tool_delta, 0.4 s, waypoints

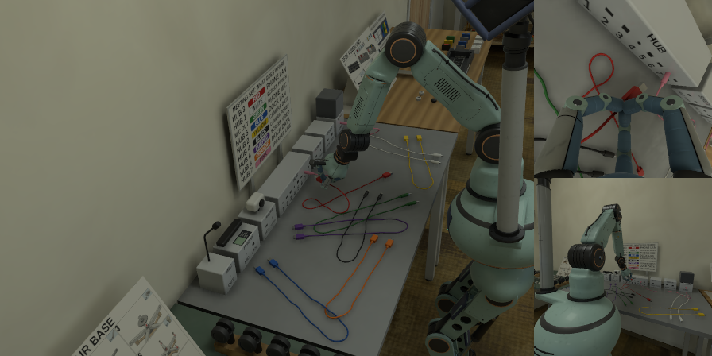R 103 1094 1600, -37 85 37, 36 -23 90, 1, tips 0 -7 133, 6 4 129, -7 7 133. Base. Camera 1977, -5 55 83, 100 9 0

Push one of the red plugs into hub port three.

R525458537514505470499t500510492i493495494m512490488 B500500500
